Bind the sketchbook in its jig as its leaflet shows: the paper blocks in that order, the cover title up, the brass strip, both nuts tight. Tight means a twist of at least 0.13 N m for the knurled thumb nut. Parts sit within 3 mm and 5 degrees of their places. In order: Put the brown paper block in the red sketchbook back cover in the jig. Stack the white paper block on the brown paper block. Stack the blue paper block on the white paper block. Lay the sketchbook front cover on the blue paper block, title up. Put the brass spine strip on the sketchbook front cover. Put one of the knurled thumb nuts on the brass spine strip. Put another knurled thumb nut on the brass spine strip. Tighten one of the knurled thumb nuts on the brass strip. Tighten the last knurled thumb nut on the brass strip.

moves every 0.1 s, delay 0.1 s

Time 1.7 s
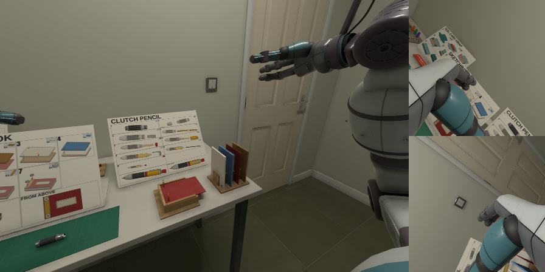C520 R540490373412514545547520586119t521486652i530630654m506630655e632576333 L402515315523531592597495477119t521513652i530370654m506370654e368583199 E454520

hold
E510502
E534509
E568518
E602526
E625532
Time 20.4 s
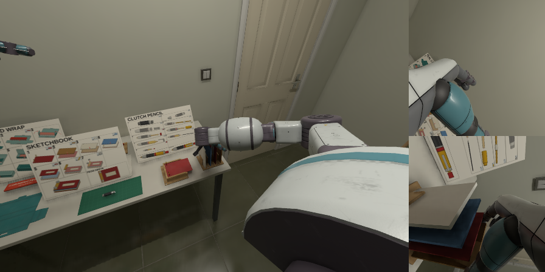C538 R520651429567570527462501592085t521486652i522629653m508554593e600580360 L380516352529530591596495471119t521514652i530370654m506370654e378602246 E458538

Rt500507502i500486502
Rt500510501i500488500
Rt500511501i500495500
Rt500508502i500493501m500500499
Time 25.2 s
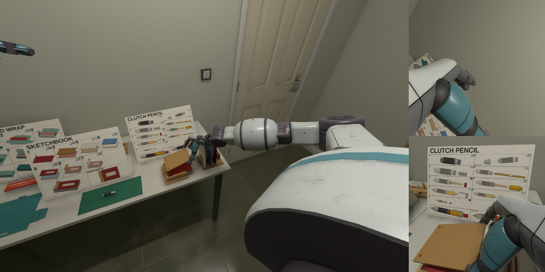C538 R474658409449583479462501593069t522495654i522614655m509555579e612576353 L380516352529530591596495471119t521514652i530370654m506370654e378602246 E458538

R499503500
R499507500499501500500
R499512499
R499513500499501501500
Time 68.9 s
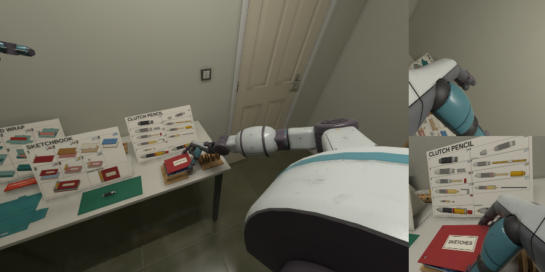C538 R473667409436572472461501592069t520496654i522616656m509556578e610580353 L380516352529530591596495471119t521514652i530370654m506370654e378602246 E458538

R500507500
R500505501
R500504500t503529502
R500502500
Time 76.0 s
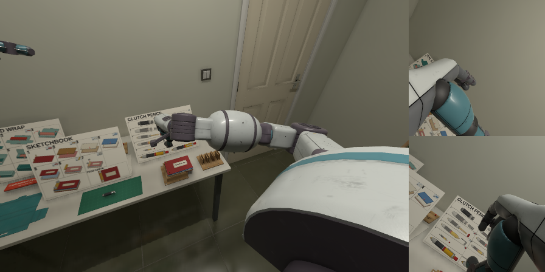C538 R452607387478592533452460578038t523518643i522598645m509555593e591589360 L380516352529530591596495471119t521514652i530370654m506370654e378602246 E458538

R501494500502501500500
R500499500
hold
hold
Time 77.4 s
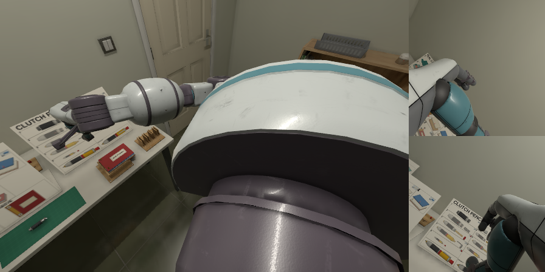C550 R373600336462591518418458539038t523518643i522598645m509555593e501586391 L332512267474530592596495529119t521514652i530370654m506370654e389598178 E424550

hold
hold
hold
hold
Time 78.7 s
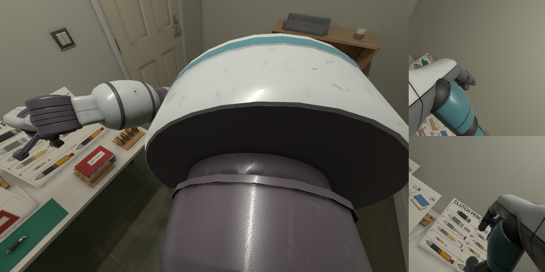C551 R366599327460591515415458533038t523518643i522598645m509555593e491603382 L330511255467530589593495536119t521514652i530370654m506370654e393597171 E420552

Re500535475
Re499535472
R500500500e498534470
Re497534468
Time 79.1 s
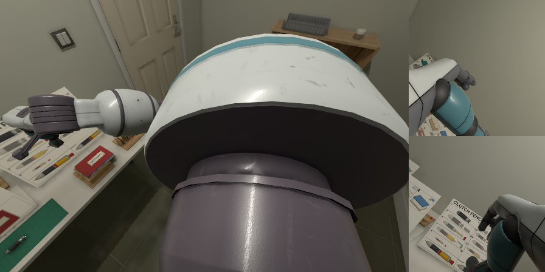C551 R365599327460591514415458532038t523518643i522598645m509555593e491614374 L329511255467530589593495536119t521514652i530370654m506370654e393598171 E420552

Re496534466
Re495532464
R500500500501501500500e494530462
Re494529461
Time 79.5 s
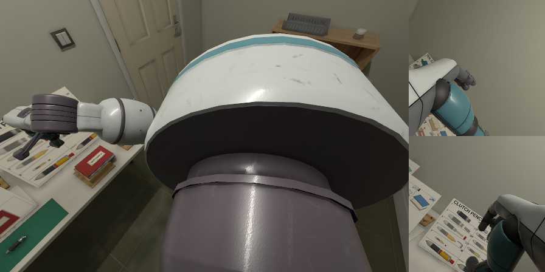C551 R366599327460591514415458532038t523518643i522598645m509555593e490627361 L330511255467530589593495536119t521514652i530370654m506370654e393597171 E420552

Re493528459
Re492526458
Re491524457
Re491522456
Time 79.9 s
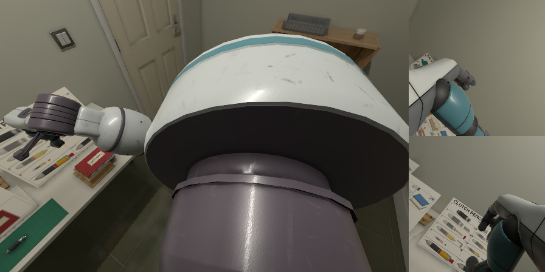C551 R366600327460591515415458533038t523518643i522598645m509555593e487641340 L330511255467530589593495536119t521514652i530370654m506370654e393597171 E420552

Re490519455
Re489517454
Re489515453
R500501500e488513452
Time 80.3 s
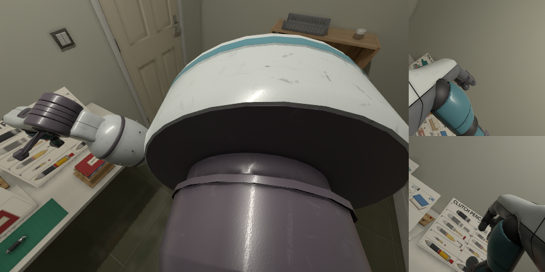C551 R366599327460591515416458533038t523518643i522598645m509555593e484646327 L329511255467530589593495536119t521514652i530370654m506370654e393597171 E420552

Re487510453
R500501500e491506466
hold
hold
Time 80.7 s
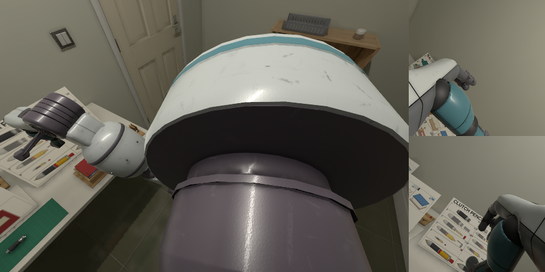C551 R366599327460590515416457533038t523518643i522598645m509555593e480651309 L329511255467530589593495536119t521514652i530370654m506370654e394597171 E420552

hold
hold
hold
E502500
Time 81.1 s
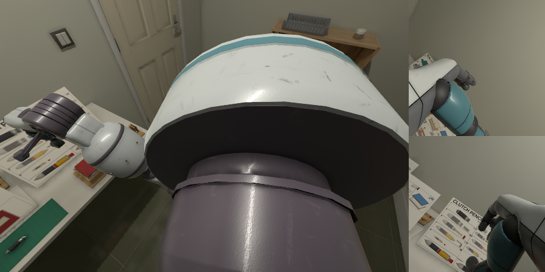C551 R365600327460590516416457533038t523518643i522598645m509555593e480651308 L329511255467530589593495536119t521514652i530370654m506370654e393598170 E420552

E517498
E545495
E580491
E613488
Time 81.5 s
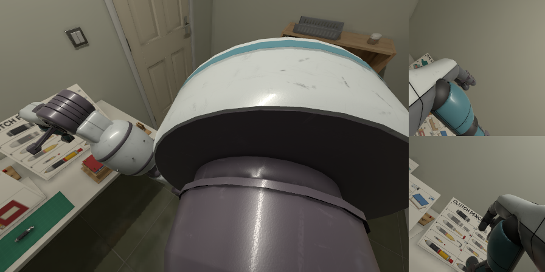C551 R374600338462590519419457540038t523518643i522598645m509555593e487651310 L332511270475530592596495528119t521514652i530370654m506370654e388598180 E425551

E637486
E647485
E641486
E621488
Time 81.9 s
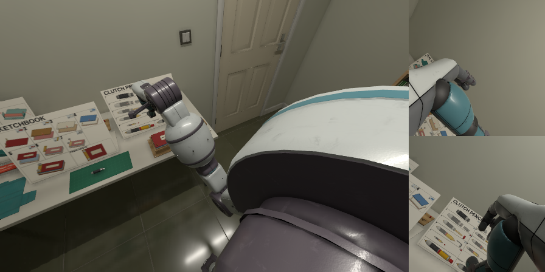C547 R459601390480590538457457579038t523518643i522598645m509555593e534652303 L385513359533530590594495467119t521514652i530370654m506370654e379599253 E460548

R500500500499500500500 E588491
hold
hold
hold
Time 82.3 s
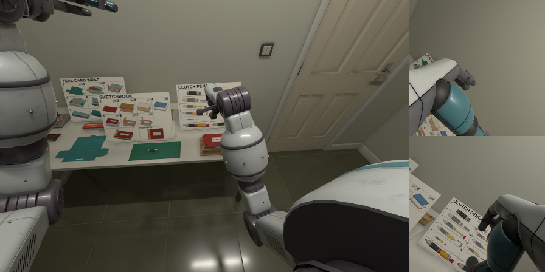C545 R506602395491591541482458589038t523518643i522598645m509555593e553653290 L427513386557530576581495442119t521514652i530370654m506370654e391599287 E477546

hold
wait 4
B500499501
B499498501
B499496502
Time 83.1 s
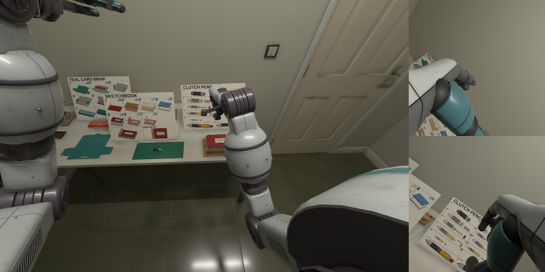C545 R509602395492591541483458589038t523518643i522598645m509555593e554653289 L429513387558530576580495440119t521514652i530370654m506370654e391599288 E478546

B499495503
B498494504
B498493505
B498491506
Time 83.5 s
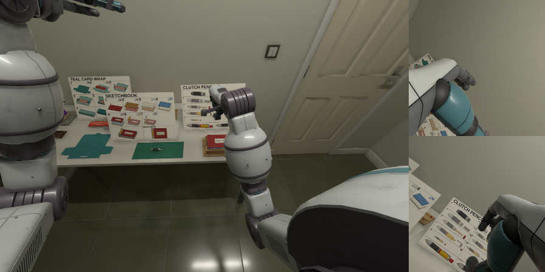C545 R509602395492591541483458589038t523518643i522598645m509555593e554653289 L429513387558530575580495440119t521514652i530370654m506370654e391599288 E478546

R500500499 B497490507
B497489508
B496487508
B496486509
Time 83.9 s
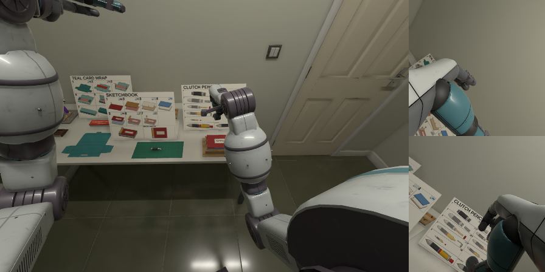C545 R509602395492591541483458589038t523518643i522598645m509555593e554653289 L429513387558530575580495440119t521514652i530370654m506370654e392600288 E478546

B496485510
B496484511
B495482512
B495481512
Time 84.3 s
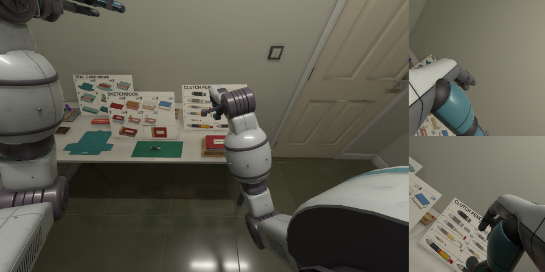C545 R509602395492591541483458589038t523518643i522598645m509555593e554653289 L429513387558530576580495440119t521514652i530370654m506370654e391600288 E478546

B495480513
B494479514
B494477515
B494476516
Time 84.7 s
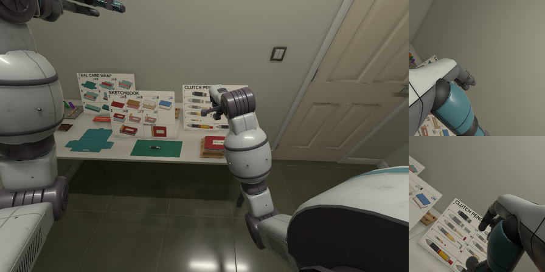C545 R509602395492591541483458589038t523518643i522598645m509555593e554653289 L429513387558530575580495440119t521514652i530370654m506370654e391599288 E478546

B494475516
B493474517
B492473518
B492472519
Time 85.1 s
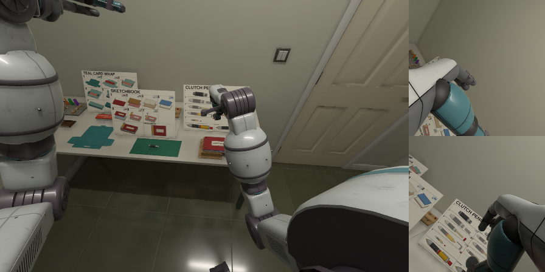C545 R509602395492591541483458589038t523518643i522598645m509555593e554653289 L429513387558530575580495440119t521514652i530370654m506370654e392600288 E478546

B492471519
B492470520
B492469520
B492468521
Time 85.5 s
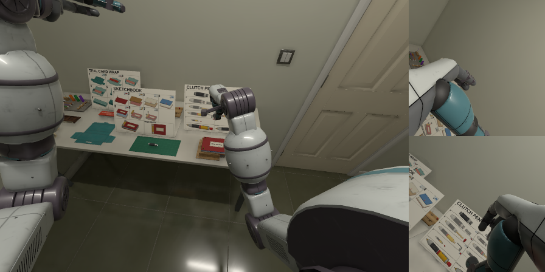C545 R509602395492591541483458589038t523518643i522598645m509555593e554653289 L429513387558530576580495440119t521514652i530370654m506370654e391600288 E478546

B492467522
B491466523
B491465523
B491465523
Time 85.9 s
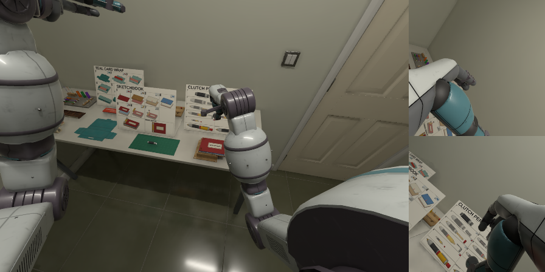C545 R509602395492591541483458589038t523518643i522598645m509555593e554653289 L429513387558530575580495440119t521514652i530370654m506370654e391600288 E478546

B491464524
B490463524
B490462525
B490461525
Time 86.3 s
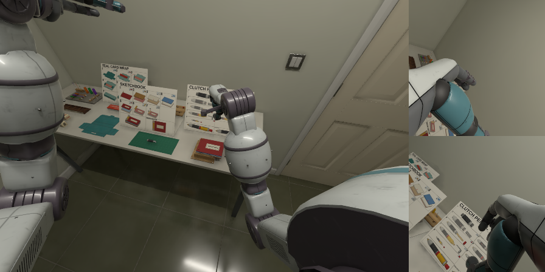C545 R509602395492591541483458589038t523518643i522598645m509555593e555653289 L429513387558530575580495440119t521514652i530370654m506370654e393600287 E478546

B490460526
B490460526
B490460527
B489459527
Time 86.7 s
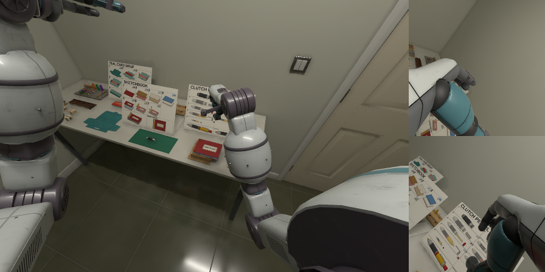C545 R509602395492591541483458589038t523518643i522598645m509555593e554653289 L429513387558530575580495440119t521514652i530370654m506370654e391600288 E478546

B489458528
B489458528
B489457528
B489457528
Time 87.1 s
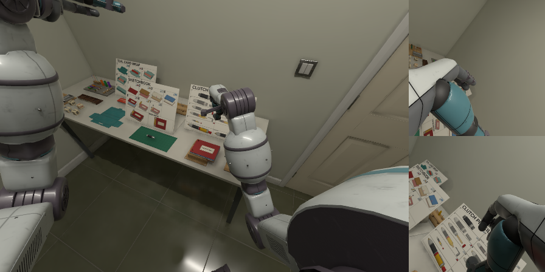C545 R509602395492591541483458589038t523518643i522598645m509555593e555653290 L429513387558530576580495440119t521514652i530370654m506370654e393600288 E478546

B489456529
B489456529
B489456529
B489456529
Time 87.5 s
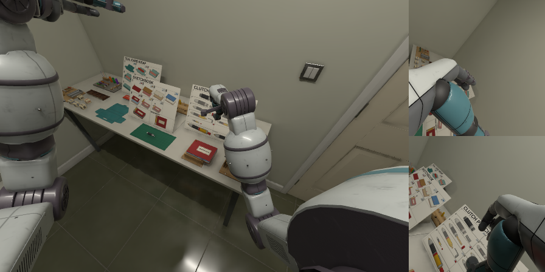C545 R509602395492591541483458589038t523518643i522598645m509555593e554653289 L429513387558530576580495440119t521514652i530370654m506370654e391600288 E478546

B489455529
B489455529
B488455530
B488455530
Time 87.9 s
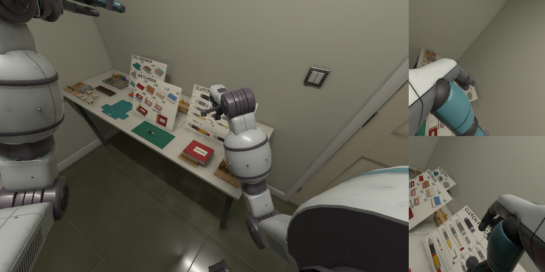C545 R509602395492591541483458589038t523518643i522598645m509555593e554653289 L429513387558530576580495440119t521514652i530370654m506370654e391600288 E478546

B488455530
B489455529
B489455530
B489455530
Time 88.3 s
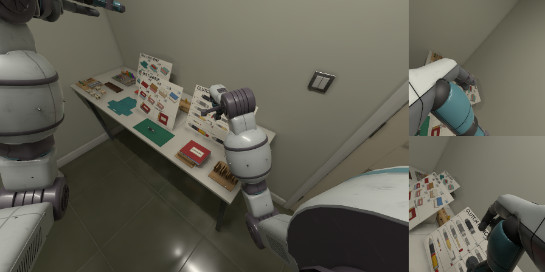C545 R509602395492591541483458589038t523518643i522598645m509555593e554653289 L429513387558530576580495440119t521514652i530370654m506370654e391600289 E478546

B489455530
B489455529
B488455529
B488455529
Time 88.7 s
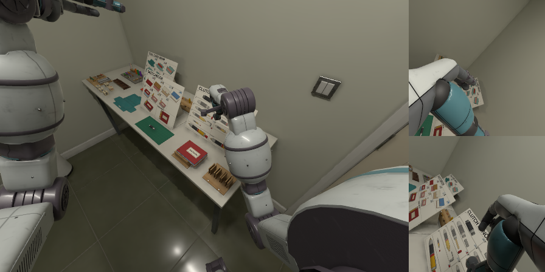C545 R509602395492591541483458589038t523518643i522598645m509555593e554653289 L429513387558530575580495440119t521514652i530370654m506370654e391600288 E478546

B489455529
B489456529
B489456529
B489457529
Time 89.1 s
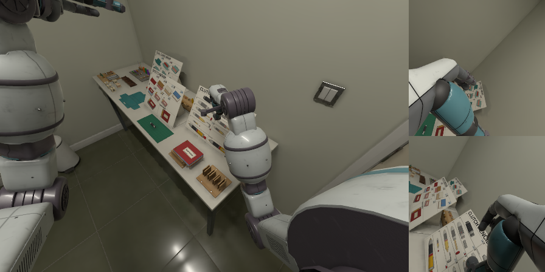C545 R509602395492591541483458589038t523518643i522598645m509555593e555653290 L429513387558530575580495440119t521514652i530370654m506370654e393600287 E478546

B489457529
B489458528
B489458527
B489458527
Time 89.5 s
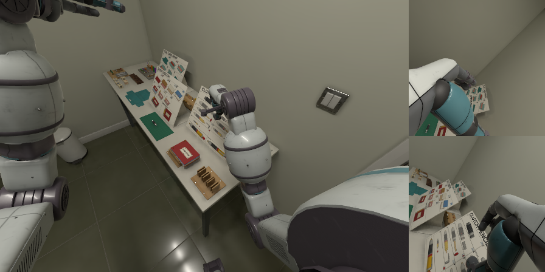C545 R509602395492591541483458589038t523518643i522598645m509555593e554653289 L429513387558530576580495440119t521514652i530370654m506370654e391600288 E478546

B490459527
B490460527
B490460526
B490461526
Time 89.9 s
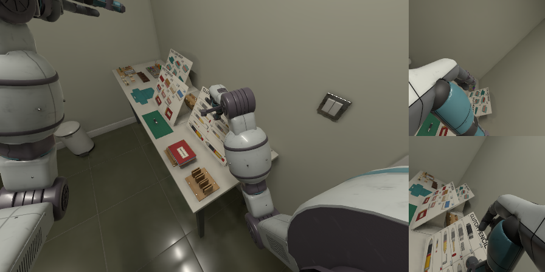C545 R509602395492591541483458589038t523518643i522598645m509555593e554653289 L429513387558530575580495440119t521514652i530370654m506370654e391600288 E478546

B490461525
B490462525
B490463524
B491464524
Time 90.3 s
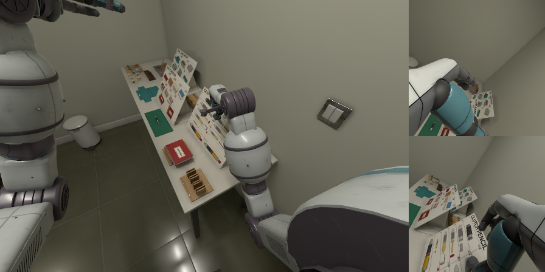C545 R509602395492591541483458589038t523518643i522598645m509555593e554653289 L429513387558530575580495440119t521514652i530370654m506370654e391600288 E478546

B491465523
B491466523
B491466522
B492467522
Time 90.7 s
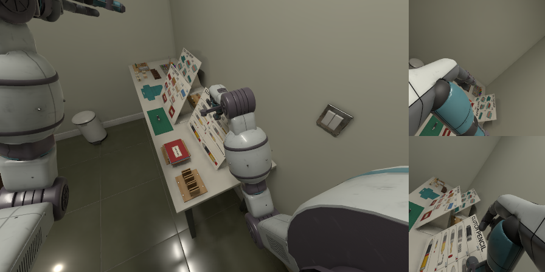C545 R509602395492591541483458589038t523518643i522598645m509555593e555653289 L429513387558530575580495440119t521514652i530370654m506370654e393600288 E478546

B492468521
B492469520
B492470519
B492471519
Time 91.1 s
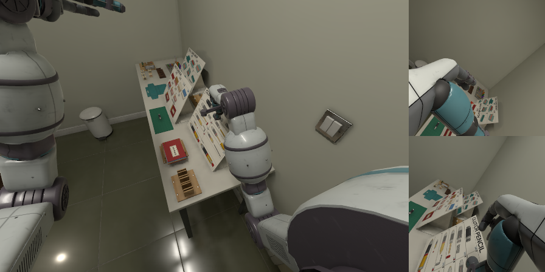C545 R509602395492591541483458589038t523518643i522598645m509555593e554653289 L429513387558530575580495440119t521514652i530370654m506370654e391600288 E478546

B492473519
B493474518
B494475517
B494475516
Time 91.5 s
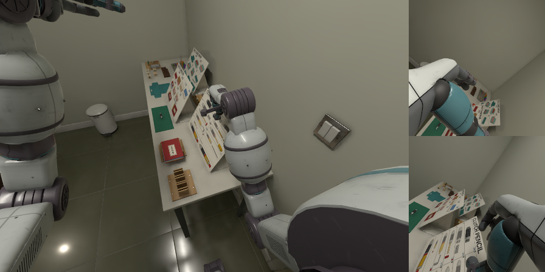C545 R509602395492591541483458589038t523518643i522598645m509555593e554653289 L429513387558530575580495440119t521514652i530370654m506370654e391600288 E478546

B494476515
B494478514
B494479514
B494480513
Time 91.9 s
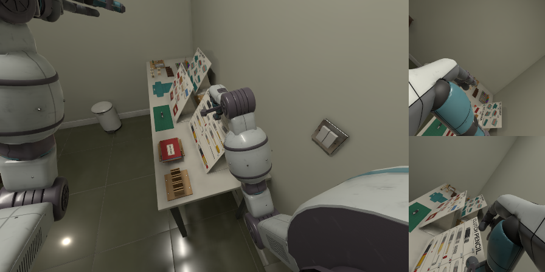C545 R509602395492591541483458589038t523518643i522598645m509555593e554653289 L429513387558530575580495440119t521514652i530370654m506370654e392599288 E478546

B495481512
B495483511
B496484511
B496485510
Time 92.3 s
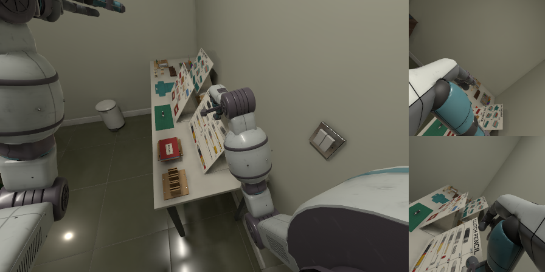C545 R509602395492591541483458589038t523518643i522598645m509555593e554653289 L429513387558530576580495440119t521514652i530370654m506370654e391600288 E478546

B497487509
B497488508
B497489507
B497490507
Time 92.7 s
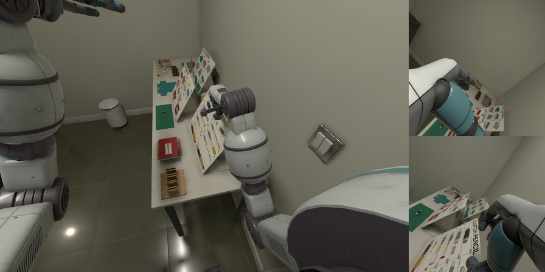C545 R509602395492591541483458589038t523518643i522598645m509555593e554653289 L429513387558530576580495440119t521514652i530370654m506370654e392600288 E478546

B497492506
B498493505
B498494503
B499496503
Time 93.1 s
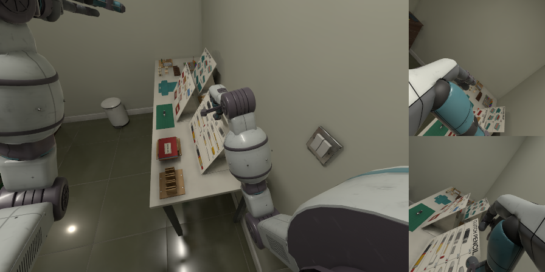C545 R509602395492591541483458589038t523518643i522598645m509555593e554653289 L429513387558530575580495440119t521514652i530370654m506370654e391600288 E478546

B499497502
hold
hold
hold
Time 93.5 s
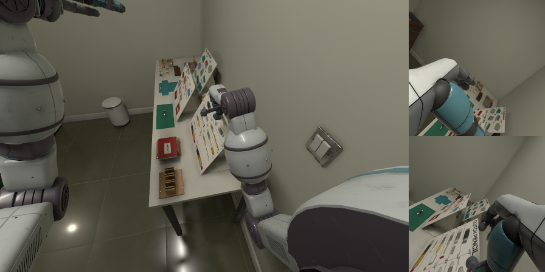C545 R509602395492591541483458589038t523518643i522598645m509555593e554653289 L429513387558530576580495440119t521514652i530370654m506370654e391600288 E478546

R504502501499501501500e508499501
R511504502498501501500e518498502
R520507503497502502500e529497502
R527510504496502503500e527498499
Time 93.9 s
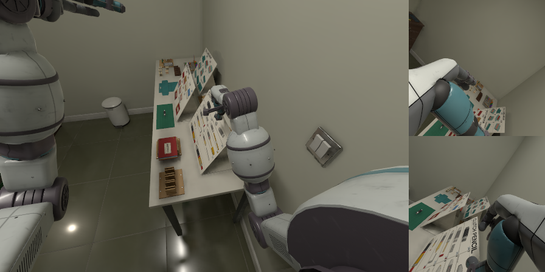C545 R512603395492591540484459590038t523518643i522598645m509555593e557652289 L429513388558530576580495440119t521514652i530370654m506370654e392600288 E478546

R532512505494503505500e519500496
R533513505494504505500
R532514505496504504500
R530518504498503502500
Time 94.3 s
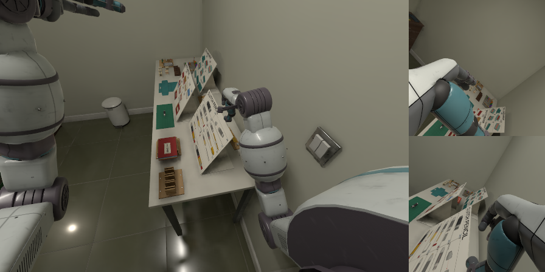C545 R524608397488593533491466593038t523518643i522598645m509555593e565652288 L429513388558530576580495440119t521514652i530370654m506370654e391600288 E478546

R526521504501503501500
R522525503503504500500
R518528501506504498500
R516529501507503497500
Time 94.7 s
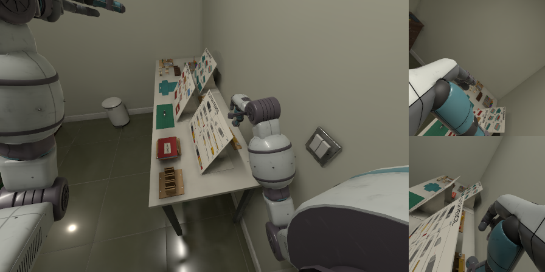C545 R535618399488592537496463593038t523518643i522598645m509555593e571655276 L429513388558530575580495440119t521514652i530370654m506370654e391600288 E478546

R515530500508503497500
R515529501508503498500e515505462
R514529501508503498500e525501466
R513526501507503498500e521499471
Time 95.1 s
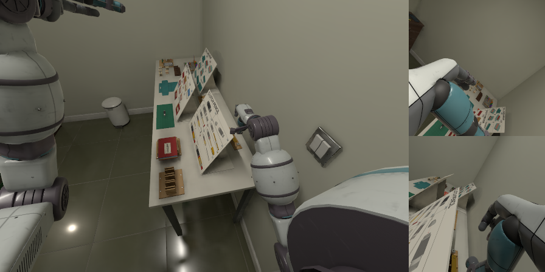C545 R540628400492589545498455589038t523518643i522598645m509555593e575657265 L429513387558530575580495440119t521514652i530370654m506370654e392599288 E478546

R510519500505502498500e508500477
R506512500504501499500e500501484
R503508500
hold
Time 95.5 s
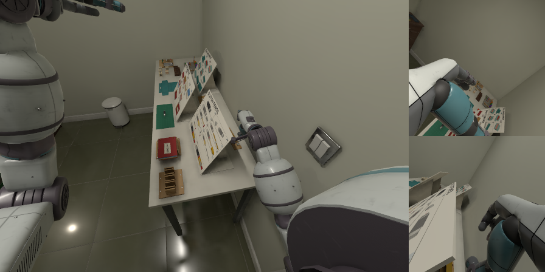C545 R544635400495586551499449586038t523518643i522598645m509555593e580657256 L429513388558530576580495440119t521514652i530370654m506370654e391599288 E478546

hold
hold
hold
Re492502499
